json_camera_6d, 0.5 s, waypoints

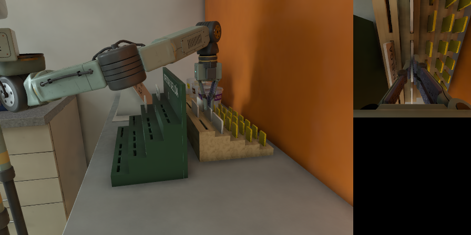R 111 -44 922, 4 95 30, 99 -8 12, 4. Base. Camera 359, -4 -95 -30
{"arm": {"position": [0.111, -0.044, 0.922], "rotation": [-0.135, -0.294, 0.946, 0.990, -0.077, 0.117], "gripper": 0.004}, "base": [0.000, 0.000, 0.000]}

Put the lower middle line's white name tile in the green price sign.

{"arm": {"position": [0.103, -0.122, 0.909], "rotation": [-0.065, -0.299, 0.952, 0.997, -0.057, 0.051], "gripper": 0.000}, "base": [0.000, 0.000, 0.000]}
